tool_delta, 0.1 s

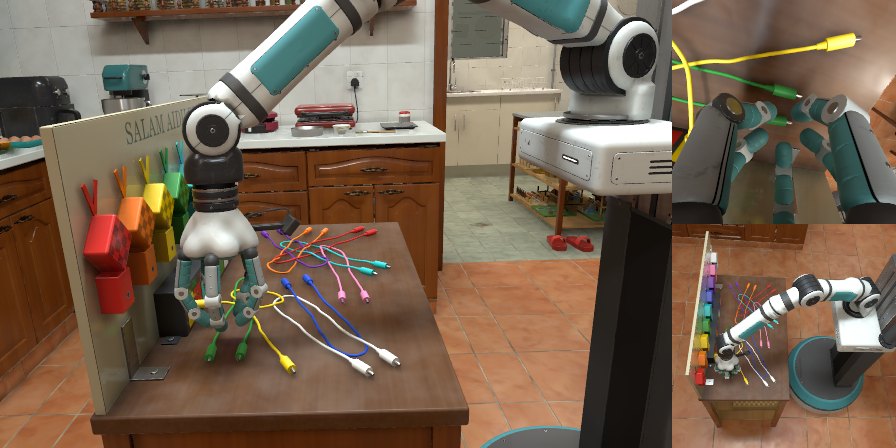R -165 318 652, -1 100 -8, -59 -7 -80, 33, tips 0 -25 147, 23 -7 146, 14 20 146, -14 19 146, -23 -8 147. Base. Camera 1184, -1 28 96, 100 4 0

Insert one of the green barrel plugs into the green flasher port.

R501499503499501500501i501500500m500500500r500501500l500500500
